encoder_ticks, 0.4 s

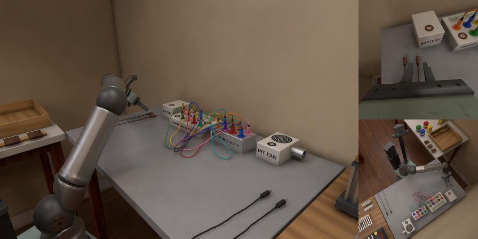R joints -164 -38 -109 83 -81 79 -92, 652 178 63, 63 -31 -71, -44 -90 0, 26. Torso joints 268. Base. Camera -221 -666 469, 75 54 -37, 57 -82 -3
187,1617,808,2998,1127,2945,997,26,268,0,0,2048

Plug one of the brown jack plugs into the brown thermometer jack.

183,1577,792,3051,983,2933,1089,26,268,0,0,2048
